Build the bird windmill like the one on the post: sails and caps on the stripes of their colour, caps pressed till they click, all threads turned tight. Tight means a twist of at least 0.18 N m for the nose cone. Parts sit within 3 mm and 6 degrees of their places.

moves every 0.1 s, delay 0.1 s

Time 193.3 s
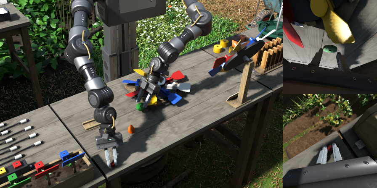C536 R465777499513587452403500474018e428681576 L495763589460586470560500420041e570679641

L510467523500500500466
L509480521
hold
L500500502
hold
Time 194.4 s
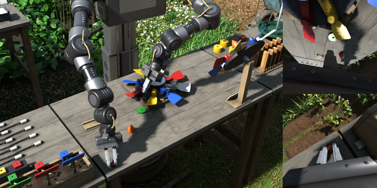C536 R465777499513587452403500474018e428681576 L498752597460586470560500420000e580671642

L499503499500501499540
L499506498501503498540
L497512497503507496540
L497517495504510494540
R500500500 L496521493505511492540
L496522493505512491532
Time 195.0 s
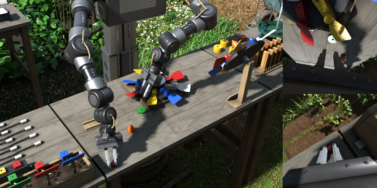C536 R465777499513587452403500474018e428681576 L497757596462589476553500415032e574671640

L496521494504512492500
L497519494503510493500
L498514496502507494500
L499508497501505496500
hold
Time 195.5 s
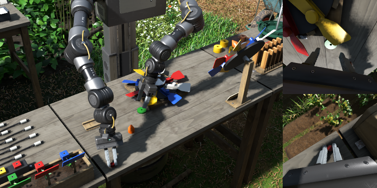C536 R465777499513587452403500474018e428681576 L496767593471595489536500407064e557672636

L500501500
L501500500500500500500
hold
L500500500
hold
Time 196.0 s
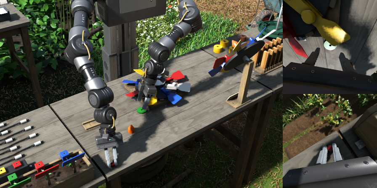C536 R465777499513587452403500474018e428681576 L495768592472596490534500406064e555672636

hold
L500501500
L500502500
L500505500
L500507500
L500510500
L499513501
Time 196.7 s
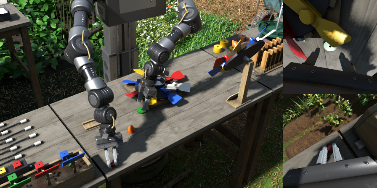C536 R465777499513587452403500474018e428681576 L495770592472596490534500406064e555673636

L499515501
L500514500
L501510500
L500507500
hold
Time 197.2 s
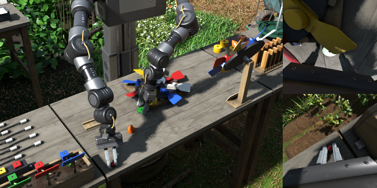C536 R465777499513587452403500474018e428681576 L495777592472596490534500406064e552678637

L500501500
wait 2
L501500500500500500460
L501500500500500500460
L500500500500500500460
L500500500500500500460
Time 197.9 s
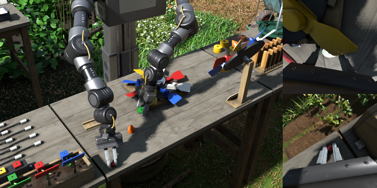C536 R465777499513587452403500474018e428681576 L495778592472596490534500406054e552679637

L500500501500500500490
L500500501500500500490
L499499500500500500490
L497496500
L494491500
L491486501
